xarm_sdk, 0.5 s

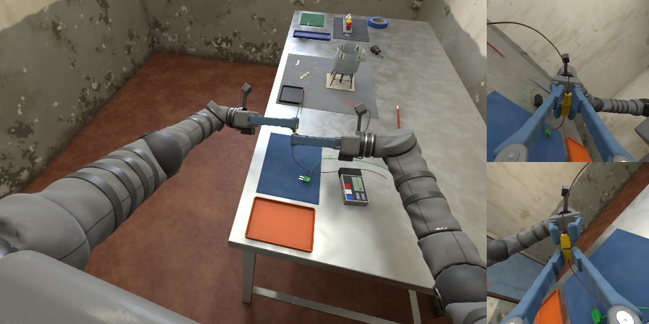R 626 61 915, -1 98 -21, 78 -12 -61, 14. L 654 83 945, -2 -98 19, -79 13 60, 14. Camera 93 26 1423, 61 22 -76, 34 -94 0
right.set_servo_cartesian([625.7, 60.8, 915.1, -109.1, -49.7, 15.5])
right.set_gripper_position(98)
left.set_servo_cartesian([653.9, 83.3, 945.4, 72.6, -50.8, 12.7])
left.set_gripper_position(99)

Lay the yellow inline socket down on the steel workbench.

right.set_servo_cartesian([633.8, 61.9, 923.8, -108.9, -49.9, 15.0])
right.set_gripper_position(1)
left.set_servo_cartesian([649.4, 81.9, 939.4, 72.6, -50.3, 12.6])
left.set_gripper_position(0)
